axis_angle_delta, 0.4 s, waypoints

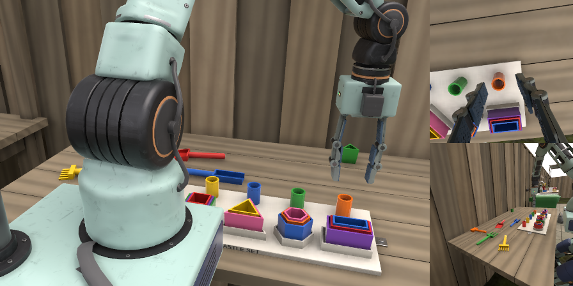R 354 -306 868, 0 0 -100, 13 -99 -1, 53. Base. Camera -356 -208 1202, 89 23 -39, 26 -97 1

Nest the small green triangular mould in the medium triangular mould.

position: 15.4 -0.9 0.0; rotation: 0.01 -0.03 1.00 13.3
base: 0.0 0.0 0.0
